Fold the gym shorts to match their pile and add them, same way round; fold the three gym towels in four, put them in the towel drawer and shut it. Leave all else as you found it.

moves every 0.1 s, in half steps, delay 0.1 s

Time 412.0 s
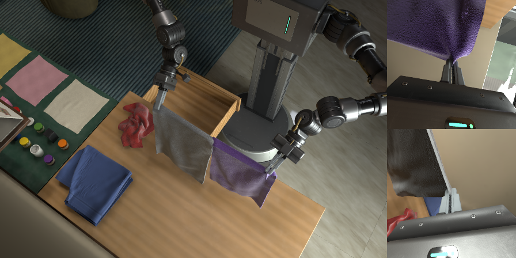C563 R458805429468549419472413458003e448740531 L556806364439549438574509433004e662765410

hold
hold
hold
hold
hold
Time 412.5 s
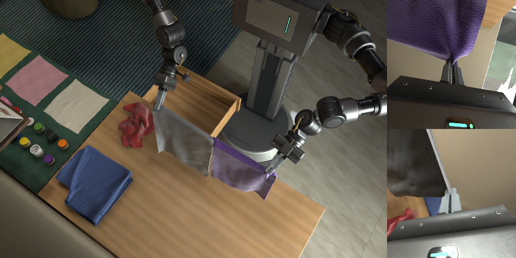C563 R458805429468549419472413458003e448740531 L556806364439549438574509433004e662765410

hold
hold
hold
hold
hold
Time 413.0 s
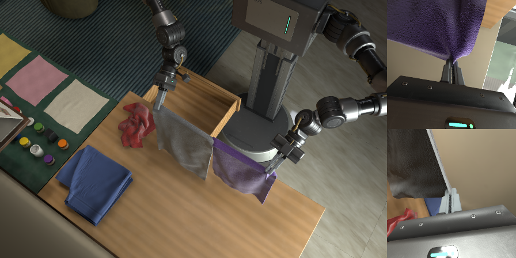C563 R458805429468549419472413458003e448740531 L556806364439549438574509433004e662765410

hold
hold
hold
hold
hold
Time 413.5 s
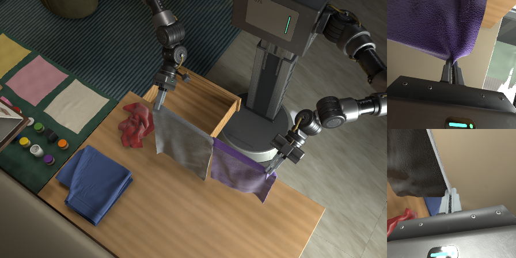C563 R458805428468549419472413458003e448740531 L556806364439549438574509433004e662765410

hold
hold
hold
hold
hold
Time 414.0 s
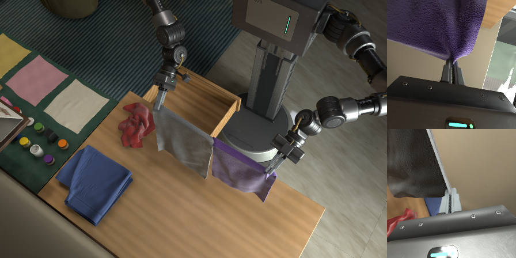C563 R458805428468549419472413458003e448740531 L556806364439549438574509433004e662765410

hold
hold
hold
hold
hold
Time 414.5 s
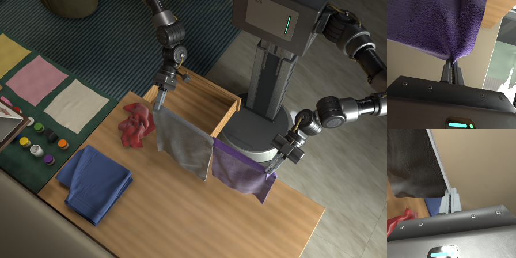C563 R458805428468549419472413458003e448740531 L556806364439549438574509433004e662765410

hold
hold
hold
hold
hold
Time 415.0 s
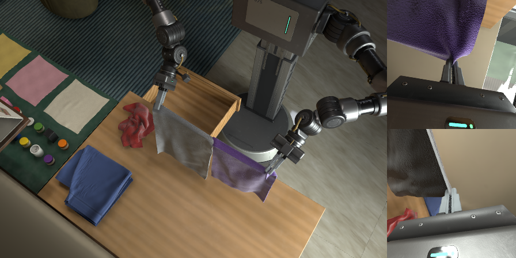C563 R458805428468549419472413458003e448740531 L556806364439549438574509433004e662765410

hold
hold
hold
hold
hold
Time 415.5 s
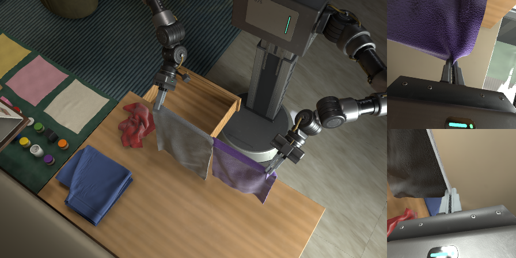C563 R458805428468549419472413458003e448740531 L556806364439549438574509433004e662765410

hold
hold
hold
hold
hold
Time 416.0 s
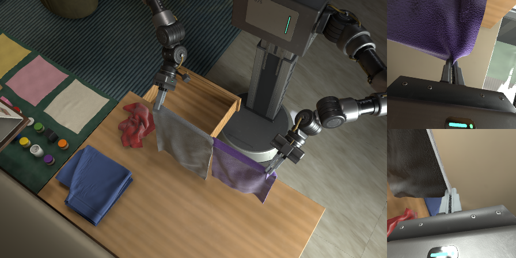C563 R458805428468549419472413458003e448740531 L556806364439549438574509433004e662765410

hold
hold
hold
hold
hold
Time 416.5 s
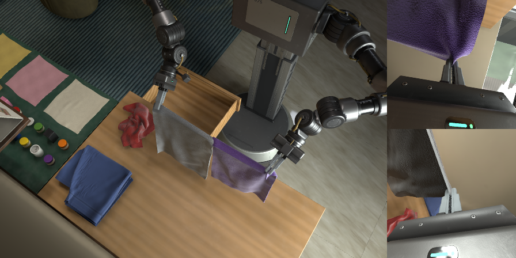C563 R458805428468549419472413458003e448740531 L556806364439549438574509433004e662765410

hold
hold
hold
hold
hold
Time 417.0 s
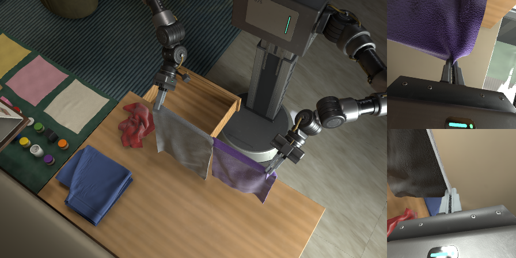C563 R458805428468549419472413458003e448740531 L556806364439549438574509433004e662765410

hold
hold
hold
R498506504 L504508500
R496516505502500499500 L504518500502498499500
R495528508503500498500 L508530502503498498500
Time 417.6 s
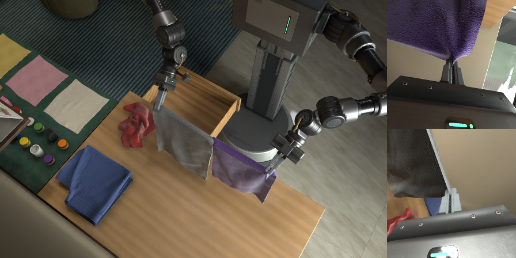C563 R458806429468549419472414458003e447741531 L556807364439549438574509433004e662766410

R497536511503500498500 L511536503505498497500
R502542515505500497500 L515542510505500497500
R505544520507498496500 L518544515507500496500
R511542526507498496500e487526506 L520544521507500496500
R515542533507498496500e484532508 L521542527507500496500
